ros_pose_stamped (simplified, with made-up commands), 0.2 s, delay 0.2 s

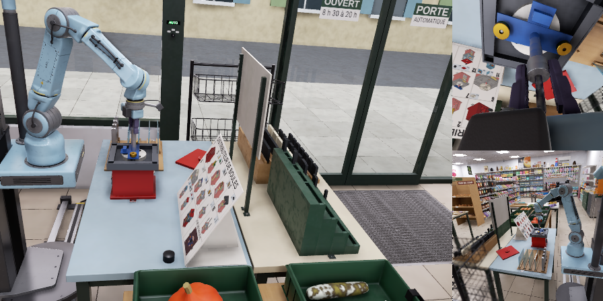R 421 -194 1055, 0 0 -100, -46 89 -1, 24. Base. Camera 433 -1578 1625, 22 88 -42, 98 -20 9
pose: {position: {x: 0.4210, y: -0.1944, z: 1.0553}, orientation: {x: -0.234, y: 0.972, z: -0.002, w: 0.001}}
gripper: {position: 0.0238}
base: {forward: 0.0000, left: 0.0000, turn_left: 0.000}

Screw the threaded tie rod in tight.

pose: {position: {x: 0.4244, y: -0.1971, z: 1.0558}, orientation: {x: -0.281, y: 0.960, z: -0.002, w: 0.002}}
gripper: {position: 0.0388}
base: {forward: 0.0000, left: -0.0001, turn_left: 0.000}
